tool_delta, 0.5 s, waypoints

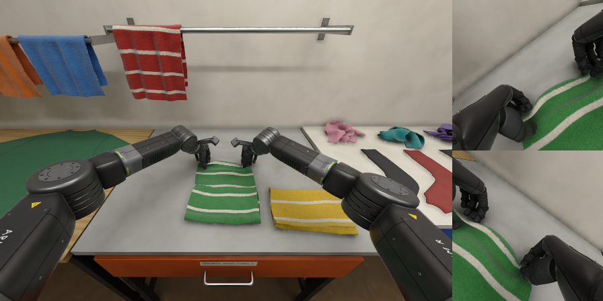R 83 494 555, -13 99 -2, -12 0 99, 0, tips 16 38 125, 21 52 126, 5 50 126, -12 47 122, -27 49 109. L -90 495 557, 13 99 -5, -13 -3 -99, 27, tips 15 -25 124, 21 -67 125, 4 -69 125, -12 -63 122, -28 -66 109. Base. Head 0 30. Camera 680, 0 60 80, 100 0 0

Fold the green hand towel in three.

R499500502500500500500t505541476i497476488m500488493r500500500l500501500 L499506503499500500484t500491500i500509500m500508501r500512500l500510500
